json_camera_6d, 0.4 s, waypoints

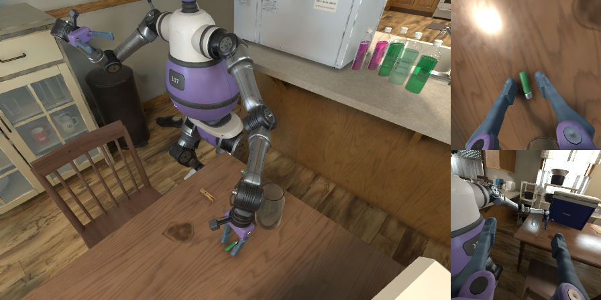R -485 -416 977, 89 35 -30, -46 68 -56, 100. L 16 298 798, -22 82 52, -61 -54 58, 34. Camera 1546, -2 -73 -68
{"right": {"position": [-0.485, -0.416, 0.977], "rotation": [-0.006, -0.638, -0.770, -0.463, 0.684, -0.563], "gripper": 0.100}, "left": {"position": [0.016, 0.298, 0.798], "rotation": [-0.762, 0.189, -0.619, -0.608, -0.538, 0.584], "gripper": 0.034}}

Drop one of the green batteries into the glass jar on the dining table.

{"right": {"position": [-0.485, -0.416, 0.977], "rotation": [-0.006, -0.638, -0.770, -0.463, 0.684, -0.563], "gripper": 0.100}, "left": {"position": [0.016, 0.302, 0.801], "rotation": [-0.756, 0.193, -0.625, -0.616, -0.531, 0.581], "gripper": 0.000}}
